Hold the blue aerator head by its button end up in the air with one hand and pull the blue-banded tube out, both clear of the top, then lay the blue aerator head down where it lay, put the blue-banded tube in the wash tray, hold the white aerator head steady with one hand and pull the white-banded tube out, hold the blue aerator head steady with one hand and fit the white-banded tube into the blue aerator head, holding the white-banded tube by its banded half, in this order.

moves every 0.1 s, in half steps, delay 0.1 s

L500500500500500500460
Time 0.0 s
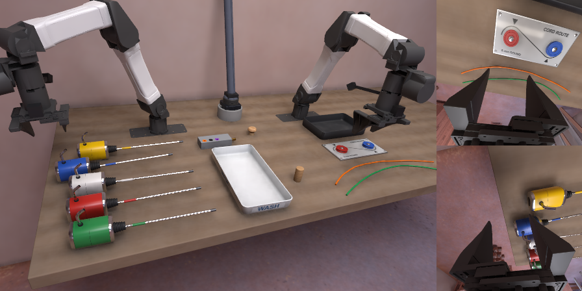C531 R392608430499600500594501534075 L627608461498600503594500535075

R505498498500506500500 L481492499494496504460
R512494492501516498500 L450482495487490510469
R516488487499528497500 L423470493480484518500
R517482483498536499500 L406460489474480522500
R520484482498538499500 L400456486473478524500
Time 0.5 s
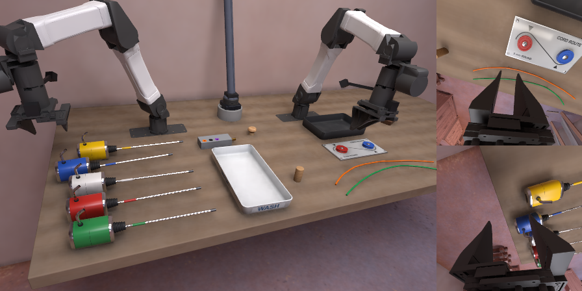C531 R395605428499600499598501518075 L615604459489599491590514542030

R521486480498540499489 L396454487473478526500
R521490480499540497500 L396458487473478526500
R521492480499540497500 L397460489474476526500
R521496480499540497500 L397464489474476526500
R520498482500540500500 L399468490474478526500
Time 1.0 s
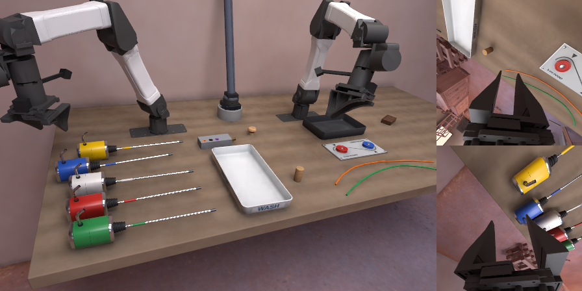C531 R399603425499600498599501488064 L593596456474591469576539552030

R520500482501540498500 L396474491473478524500
R521500480501540498500 L396478491473476524500
R521500480499540497500 L396480491473476524500
R521500480499540497500 L401484489475476525500
R518502481501540498500 L404490488475476525500
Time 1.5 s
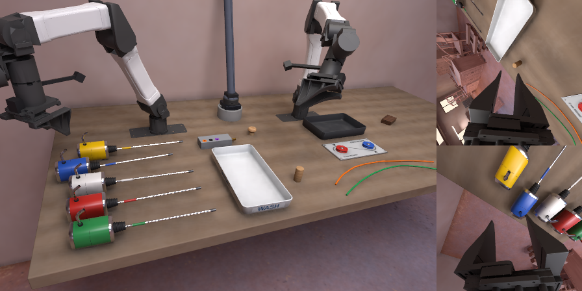C531 R404602420499600498588500452064 L565590452464573442552567552030

R519502479501540498500 L404498486475476525500
R520500482498540499500 L405508484476476523500
R521496485496540500500 L403518483477478521500
R521494485496540500500 L401520484477478521500
R522492483497540501500 L404520486479478522500
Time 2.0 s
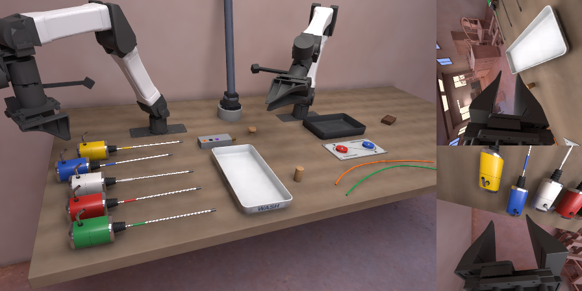C531 R408602416499600497566499425064 L541591448465551422527586544030

R522492483497540501500 L422516491483482517500
R521490485496538500500 L445512498487486512500
R518490488496530500500 L468510500493492508500
R514494491498522499500
R511496494498512499500
